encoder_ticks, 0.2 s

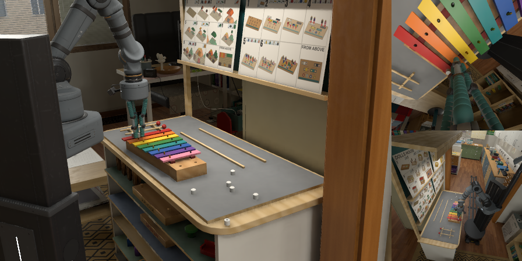R joints -49 71 32 125 -7 26 6, 444 3 87, 0 0 -100, -57 -82 0, 13. Torso joints 763. Base. Camera -839 -883 586, 85 43 -31, 44 -90 -4
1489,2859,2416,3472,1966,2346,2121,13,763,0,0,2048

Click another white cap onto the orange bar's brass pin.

1487,2862,2427,3472,1970,2332,2125,8,763,0,0,2048
